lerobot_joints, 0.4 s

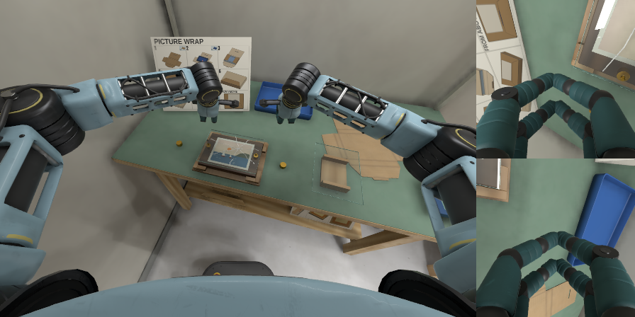R joints 75 36 -76 92 51 -81 56, 615 -163 146, 50 -7 -86, 87 1 50, 0, tips 19 -2 130, 19 6 131, -19 5 131, -19 -4 131. L joints 91 24 -98 84 61 -74 63, 622 101 146, 50 11 -86, -87 9 -49, 0, tips 18 2 129, 19 -7 131, -19 -5 131, -19 4 131. Torso joints 765. Base. Head 0 55. Camera 127 0 574, 57 0 -82, 0 -100 0
{"right_j1.pos": 74.7, "right_j2.pos": 36.2, "right_j3.pos": -76.2, "right_j4.pos": 92.3, "right_j5.pos": 50.8, "right_j6.pos": -80.9, "right_j7.pos": 55.6, "right_grip.pos": 0, "right_thumb_x.pos": 18.6, "right_thumb_y.pos": -2.2, "right_thumb_z.pos": 129.7, "right_index_x.pos": 18.6, "right_index_y.pos": 6.5, "right_index_z.pos": 131.2, "right_middle_x.pos": -18.6, "right_middle_y.pos": 5.3, "right_middle_z.pos": 131.0, "right_ring_x.pos": -18.6, "right_ring_y.pos": -3.6, "right_ring_z.pos": 130.8, "left_j1.pos": 91.2, "left_j2.pos": 24.5, "left_j3.pos": -97.9, "left_j4.pos": 84.3, "left_j5.pos": 61.5, "left_j6.pos": -74.3, "left_j7.pos": 62.5, "left_grip.pos": 0, "left_thumb_x.pos": 18.3, "left_thumb_y.pos": 2.1, "left_thumb_z.pos": 129.4, "left_index_x.pos": 18.6, "left_index_y.pos": -6.7, "left_index_z.pos": 130.7, "left_middle_x.pos": -18.6, "left_middle_y.pos": -4.6, "left_middle_z.pos": 131.0, "left_ring_x.pos": -18.6, "left_ring_y.pos": 4.3, "left_ring_z.pos": 130.8, "t1.pos": 765.3, "forward.pos": 0.0, "left.pos": 0.0, "turn_left.pos": 0.0, "pan.pos": 0.1, "tilt.pos": 55.1}

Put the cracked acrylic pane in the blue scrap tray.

{"right_j1.pos": 69.4, "right_j2.pos": 38.0, "right_j3.pos": -78.7, "right_j4.pos": 104.8, "right_j5.pos": 42.1, "right_j6.pos": -84.6, "right_j7.pos": 72.4, "right_grip.pos": 0, "right_thumb_x.pos": 18.7, "right_thumb_y.pos": 26.5, "right_thumb_z.pos": 107.0, "right_index_x.pos": 18.6, "right_index_y.pos": -36.5, "right_index_z.pos": 90.6, "right_middle_x.pos": -18.6, "right_middle_y.pos": -37.1, "right_middle_z.pos": 90.6, "right_ring_x.pos": -18.6, "right_ring_y.pos": 38.3, "right_ring_z.pos": 90.0, "left_j1.pos": 88.9, "left_j2.pos": 36.1, "left_j3.pos": -101.0, "left_j4.pos": 95.7, "left_j5.pos": 57.7, "left_j6.pos": -64.2, "left_j7.pos": 61.4, "left_grip.pos": 0, "left_thumb_x.pos": 18.4, "left_thumb_y.pos": -27.1, "left_thumb_z.pos": 106.8, "left_index_x.pos": 18.6, "left_index_y.pos": 35.5, "left_index_z.pos": 91.4, "left_middle_x.pos": -18.6, "left_middle_y.pos": 38.5, "left_middle_z.pos": 89.4, "left_ring_x.pos": -18.6, "left_ring_y.pos": -38.4, "left_ring_z.pos": 89.2, "t1.pos": 765.2, "forward.pos": -0.1, "left.pos": 0.1, "turn_left.pos": 0.0, "pan.pos": 0.1, "tilt.pos": 54.9}
